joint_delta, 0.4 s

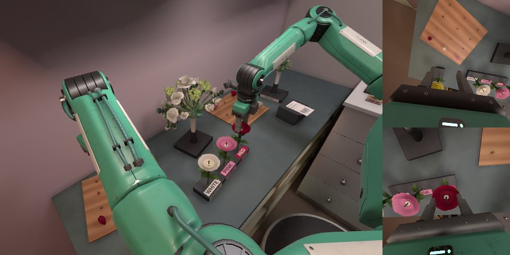R joints 115 24 -112 105 -71 74 -100, 532 -52 173, 0 0 -100, -10 -100 0, 52. L joints 112 43 -103 66 104 -97 19, 708 386 284, 1 -1 -100, -7 -100 1, 53. Torso joints 510. Base. Camera 349 553 687, 44 -62 -65, -83 -56 -3

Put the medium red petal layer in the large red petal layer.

R499498499498500500505512 B500500500
